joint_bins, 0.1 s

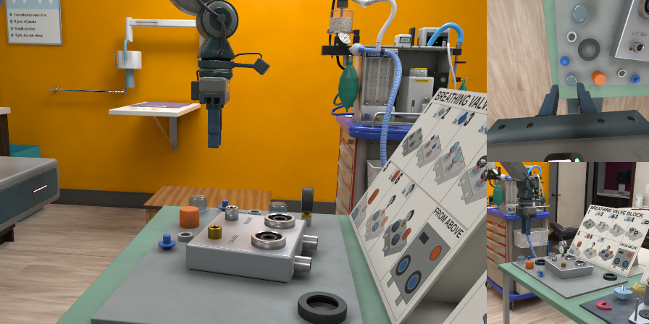R joints -23 25 -4 107 2 48 17, 512 168 153, 0 0 -100, 4 -100 0, 30. Torso joints 564. Base. Camera 642 -716 290, -8 98 -20, 100 9 3

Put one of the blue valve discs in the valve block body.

129 137 129 126 129 120 127 70 128 128 128 128
